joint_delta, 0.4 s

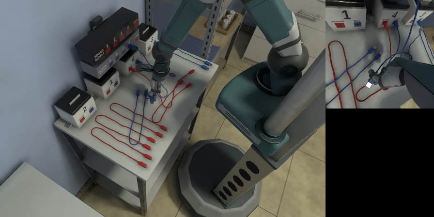R joints -40 36 122 22 78, 346 291 58, -48 37 -80, 64 -48 -60, 0, tips 49 54 113, 21 44 120, 5 40 64. Torso joints 714. Base. Camera -109 656 841, 42 -38 -82, -61 -79 5

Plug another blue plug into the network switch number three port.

R519477449571150500t488500503i500502500m500500500 B500500500
